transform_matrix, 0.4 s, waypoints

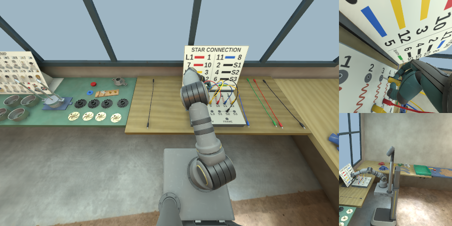R 555 -117 80, -45 -46 -76, 72 -69 -1, 2, tips 15 27 90, 16 46 91, 5 38 53. Base. Head 0 57. Camera 10 159 664, 54 0 -84, 0 -100 0
matrix: 0.522 0.724 -0.452 0.555 0.558 -0.690 -0.461 -0.117 -0.645 -0.011 -0.764 0.080; gripper: 0.002; thumb: 0.015 0.027 0.090; index: 0.016 0.046 0.091; middle: 0.005 0.038 0.053
base: 0.000 0.000 0.000
head: -0.002 0.999

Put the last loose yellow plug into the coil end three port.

matrix: 0.512 0.705 -0.490 0.554 0.509 -0.709 -0.488 -0.130 -0.692 0.001 -0.722 0.073; gripper: 0.000; thumb: 0.016 0.032 0.088; index: 0.016 0.040 0.088
head: -0.003 0.999
